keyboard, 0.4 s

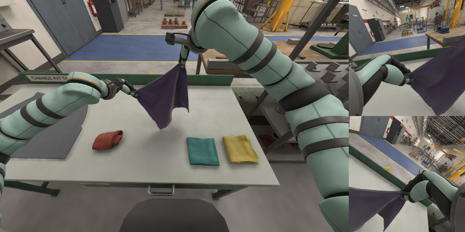R 27 196 422, -23 95 21, 3 -21 98, 0, tips 10 31 105, 18 38 104, 4 41 106. L -164 313 397, 55 80 25, 29 9 -95, 0, tips 12 -34 105, 18 -42 105, 3 -41 105. Base. Head 0 42. Camera 752, 0 76 65, 100 0 0

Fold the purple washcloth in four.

R> d5 f26 s2 k3 j5 L> a21 r29 w9 k3 e7 j6
